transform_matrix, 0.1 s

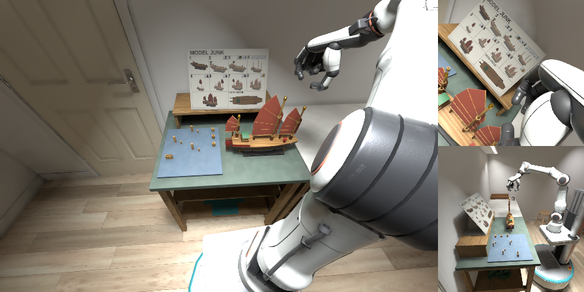R 513 -237 387, 8 2 -100, 97 23 8, 22, tips 24 36 154, 24 97 157, 9 62 105, -14 57 94, -30 55 84. Base. Head -8 47. Camera 19 144 648, 67 -9 -73, -14 -99 0
matrix: -0.232 0.970 0.077 0.513 0.973 0.231 0.019 -0.237 0.001 0.079 -0.997 0.387; gripper: 0.022; thumb: 0.024 0.036 0.154; index: 0.024 0.097 0.157; middle: 0.009 0.062 0.105; ring: -0.014 0.057 0.094; little: -0.030 0.055 0.084
base: 0.000 0.000 0.000
head: -0.140 0.822

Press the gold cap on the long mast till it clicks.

matrix: -0.233 0.970 0.067 0.500 0.972 0.232 0.021 -0.246 0.005 0.070 -0.998 0.400; thumb: 0.024 0.036 0.155; middle: 0.009 0.062 0.106
